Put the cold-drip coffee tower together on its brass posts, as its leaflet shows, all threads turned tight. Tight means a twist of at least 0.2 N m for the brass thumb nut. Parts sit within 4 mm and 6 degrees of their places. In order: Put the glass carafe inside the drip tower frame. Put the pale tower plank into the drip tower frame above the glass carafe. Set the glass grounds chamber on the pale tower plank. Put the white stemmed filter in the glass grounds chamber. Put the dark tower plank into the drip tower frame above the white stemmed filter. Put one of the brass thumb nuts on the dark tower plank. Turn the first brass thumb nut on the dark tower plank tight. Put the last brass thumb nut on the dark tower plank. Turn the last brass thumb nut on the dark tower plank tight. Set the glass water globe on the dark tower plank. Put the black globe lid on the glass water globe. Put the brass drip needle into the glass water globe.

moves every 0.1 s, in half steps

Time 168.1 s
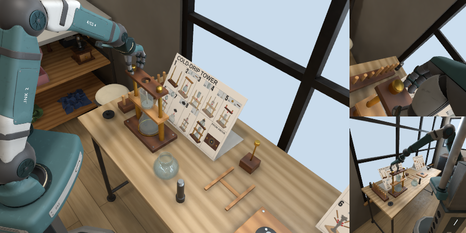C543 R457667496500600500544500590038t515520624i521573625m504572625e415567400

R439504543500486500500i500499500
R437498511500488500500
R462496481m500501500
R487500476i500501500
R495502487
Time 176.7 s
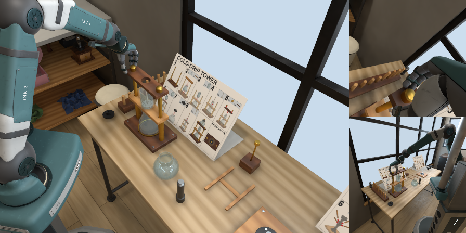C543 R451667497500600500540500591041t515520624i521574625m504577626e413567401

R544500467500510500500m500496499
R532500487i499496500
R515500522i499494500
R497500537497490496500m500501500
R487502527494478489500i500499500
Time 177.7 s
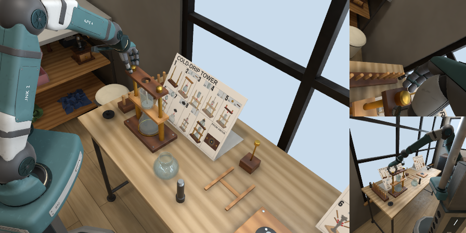C543 R453668500519598497516500599039t515520624i521574626m504574625e413569403

R496500499499478484500
R496502499499482486500
R496502499499484486500
R498500498500488490500
hold
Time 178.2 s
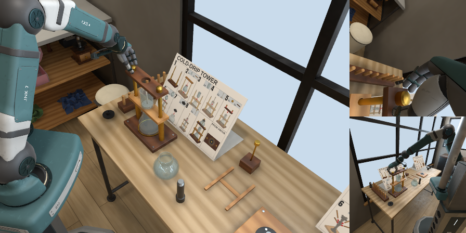C543 R453668499532595500500500600039t515520624i521574626m504574625e412568403

hold
Rt500502500i500497500m500498500
Rt500504500i500494500m500495500
Rm500495500
Rt500504500i500494500m500495500
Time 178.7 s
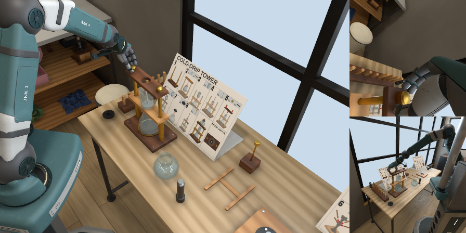C543 R453668499532595501499500600031t515523624i521569626m504570625e412568402

Rt500503500i500494500m500495500
Rt500503500i500494500m500495500
Rt500503500i500494500m500495500
Rt500499500i500493499m500495500
Ri500491499m500495500
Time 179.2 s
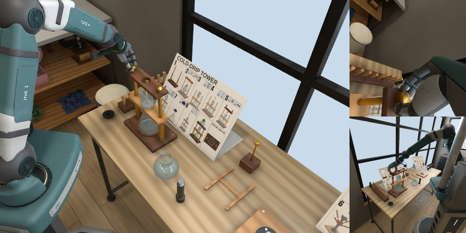C543 R453668500532595501499499600023t515525624i521564626m504562626e412568402

Ri500491499m500495500
R502502498i500491499m500499500
Ri500490498
R501502496498500500500i500489498m500501499
Rt501512498i499488496m500494498
Rt503527492i498480491m500489496
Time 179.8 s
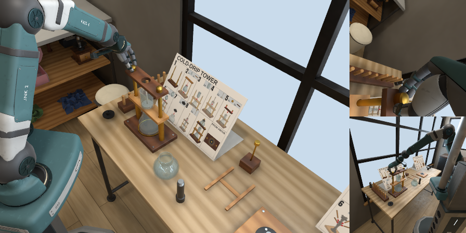C543 R453667500532595501499499600020t515525624i521559627m504560625e412568402

Rt504539484i498471485m500486494
Rt504538483m501486493
R504502497499506504500
R505502497500512510500t503536484
R505502497500516512500t501535485
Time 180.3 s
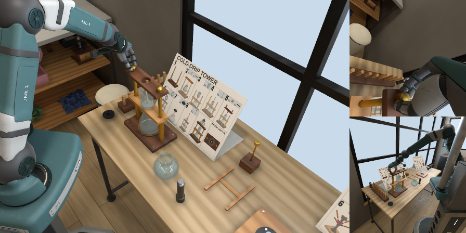C543 R453668500528596499505499600015t517528624i521558626m505560625e412568403

R505502497500516512500m500485493
R507502496501520516500
R507500496502528522500
R509500496503532524500
R509500496505534524500
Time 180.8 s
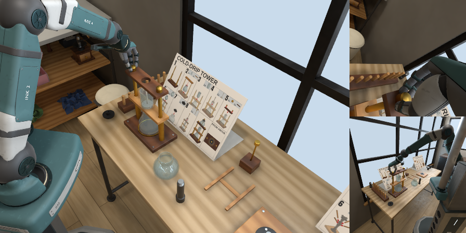C543 R453668500513599497523500597015t514528623i521557626m503559625e413569403

R509500496507536523500
R509500496509536523500
R509500494509536523500
R509500492511534522500
R507500493507526517500
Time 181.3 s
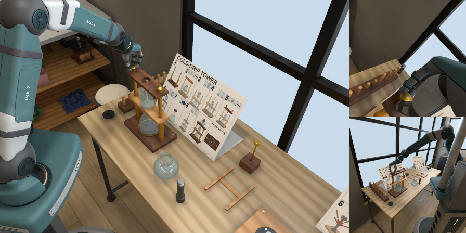C543 R453668500492600506553499585015t513528623i521557626m503559625e414569403

hold
hold
R505500493505512507500
R507500493511524514500
R506500491514530518500
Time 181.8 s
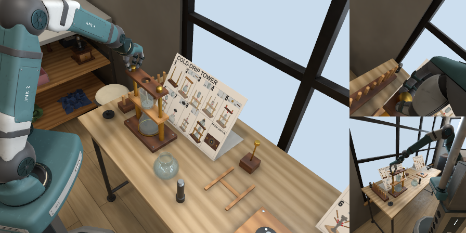C543 R454668500486598513563499577015t513528623i521556626m503560625e414568402

R506500491514530520500
R506502491514530520500t507535485i498475487m502484492
R506502489516528517500
R504502491511520512500
hold
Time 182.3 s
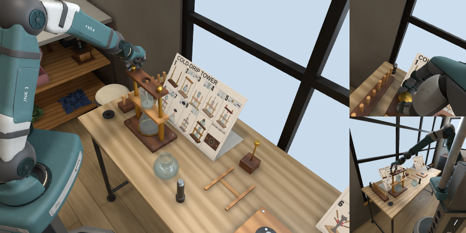C543 R454668500478594527577499563015t511528623i522555626m505561624e414567401

hold
R501500494t507527491i498481491m499487495
Rt502510498i499493498m500495499
Rt500499500i501500500m500501500
Rt501498499i504502499m501504500
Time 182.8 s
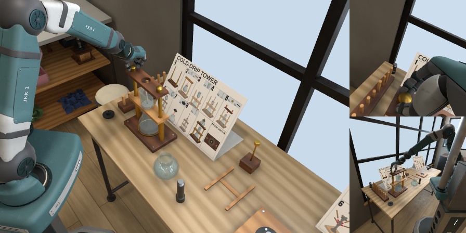C543 R454668500478594527578500563019t512526624i521559627m505562625e414567400

Rt500496499i501503499m501505500
Rt502489500i501518499m500514501
Rt503491501i500518498m499516501
Rt503497501m499516501
R500502500500500500500i499502500m498511500
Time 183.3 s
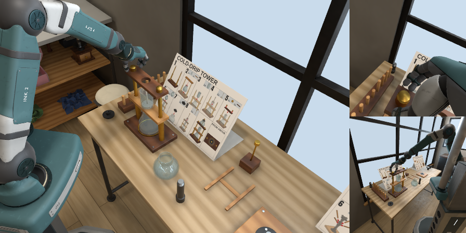C543 R454667499478594527578500563045t514518624i522578624m505578625e414567400

Ri499497501
Rm499496500
Rm500492500
hold
Rm501496500
Rm501496500
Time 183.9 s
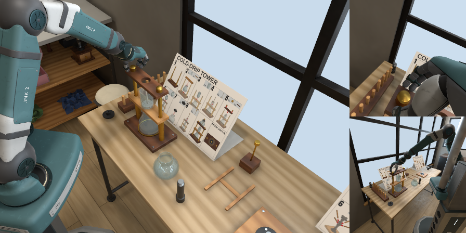C543 R454668499478594527578500563041t515519624i521574625m504577625e414567400

Rm501495500
R498500500500498498500m500495500
R496500503493488493500
R495500503485478487500m500495499
R495500505482470483500m500494499
R495500505482468481500
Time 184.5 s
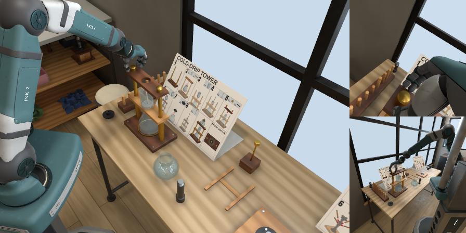C543 R454668499482596519571500570041t515519624i521574625m504576626e415568401

R493498504484468481500
R492500502486468482500m500495498
R492500502486468482500
R495500503488468480500m500502500
R496500503490468480500
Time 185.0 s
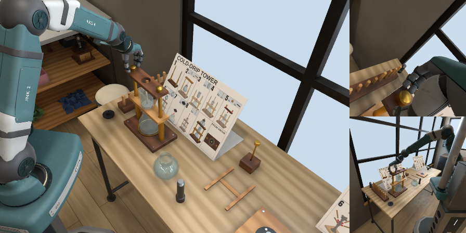C543 R454668499495600503548500587038t515519624i521574625m504570624e414569403

R495498503492468479500m500503501
R494498501494468479500
R494500501494468479500m500501500
R496500499496468478500
R496500499495468476500
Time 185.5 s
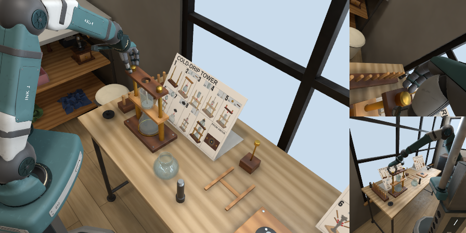C543 R453668500516599497519500598039t515519624i521574625m504573625e413569403

R496500499497468476500
R494502499498472478500
R496502499499482486500
hold
hold
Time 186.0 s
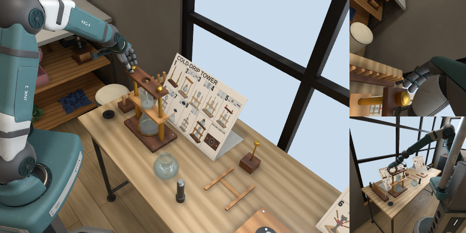C543 R453668500531595500500500600039t515519624i521574625m504574625e412568403

R500500500500500500500t500505500i500495500m500496500
hold
Ri500495500m500496500
Rt500504500i500495500m500496500
Ri500495500m500496500
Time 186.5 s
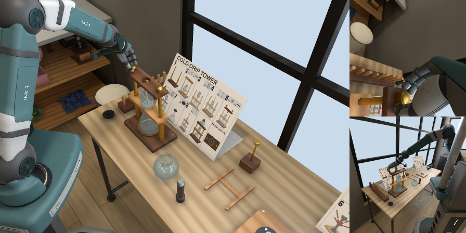C543 R453668500531595500499500600029t515524624i521568625m504569625e412568403

Rt500503500i500495500m500496500
Rt500501500i500495500m500496500
Rt500499500i500494500m500496500
R500500498i500494499m500496500
Ri500492499m500496500
Ri500492499m500496500
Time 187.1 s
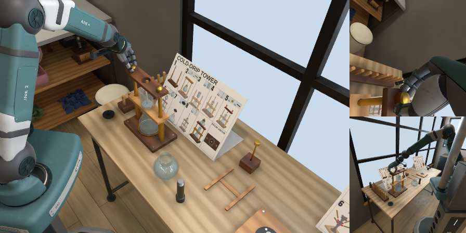C543 R453668500531595500500500600023t515524624i521562626m504562625e412568403

Rm501500500
Ri500491499m500501500
Ri500491499
Ri500490499
Rt501516497i499487495m500495498
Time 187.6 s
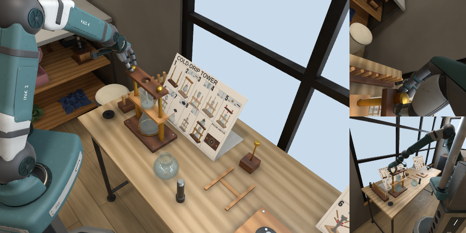C543 R453667500532595501500500600021t515524624i522558628m504562625e412568403

Rt503530490i498478489m501490496
Rt505540483i497471484m501487494
R504504497498502502500i498473486
R505502497500512510500t504539483i497473486m500486494
R508502498500524520500
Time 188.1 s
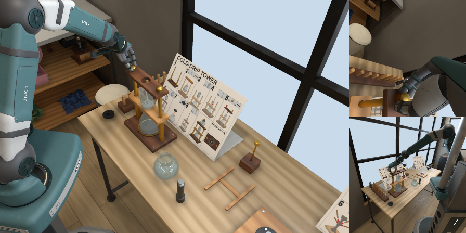C543 R452668500527596499505499600015t514528624i522556626m504560625e412568403

R510500498501532524500
R510500498503534526500
R510500498505534525500
R511500496505534524500t509539482i497476487
R509500496507536523500
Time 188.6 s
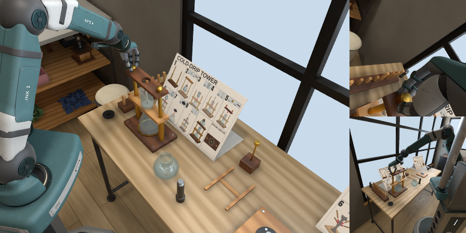C543 R453668500506600498533500594014t510528624i522554625m503561625e414569403

R509500496509536523500
R511500496511536522500
R511500496510534520500t514537483m502483492
R509500496507522513500
R507500496503510505500t516537483
